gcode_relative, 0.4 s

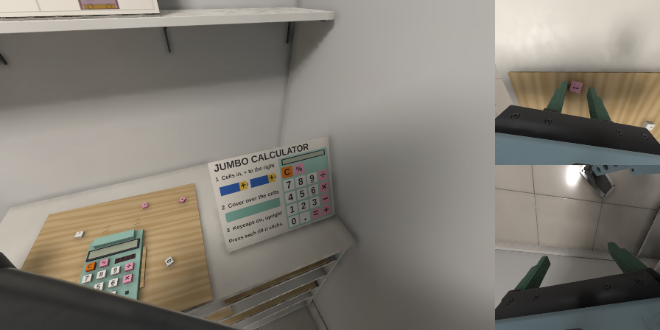R 40 -338 445, 1 0 -100, 62 79 0, 110. L 119 660 842, 1 1 -100, 96 29 1, 38. Base. Head 12 41. Camera 112 18 1439, 74 16 -66, 21 -98 0

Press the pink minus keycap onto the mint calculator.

T2 G91 G1 X-0.8 Y-4.2 Z-12.8 A-0.5 B-0.1 C0.5 S38.1
